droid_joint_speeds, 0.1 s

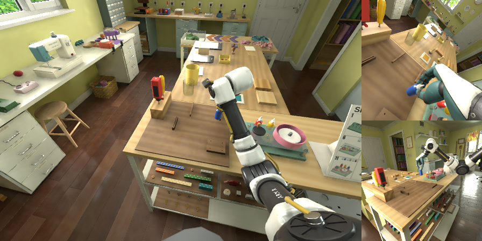R joints 31 30 103 13 -99 27, 523 -423 170, 0 0 -100, 89 -47 0, 10, tips 15 35 124, 24 61 126, 6 59 125, -10 43 56, -22 41 51. Torso joints 390. Base. Head -23 42. Camera 76 -37 617, 67 -28 -69, -39 -92 0

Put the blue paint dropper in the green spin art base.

[-0.20, 0.50, -0.07, 0.16, 0.05, 0.68, 1.00, 0.000, 0.000, 0.000, 0.000, 0.000, 0.000, 0.000, 0.000, 0.000, 0.000, 0.000, 0.000, 0.000, 0.000, 0.000, 0.000, 0.000, 0.000, 0.00, 0.00, 0.00]
